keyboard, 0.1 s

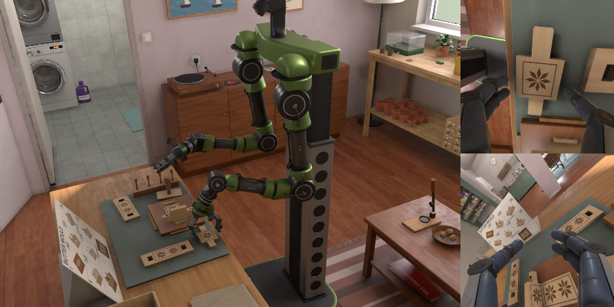R -369 936 1677, -79 35 -50, -22 60 77, 44, tips 0 -31 146, 12 30 147, -12 30 147. L -160 1118 1442, 3 100 1, -92 3 -38, 87, tips 0 52 145, 12 -53 147, -12 -52 146. Base. Camera 1996, -2 47 88, 100 5 0

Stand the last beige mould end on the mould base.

L> f1 x10 thumb 0 -1 0 index 0 1 0 middle 0 1 0
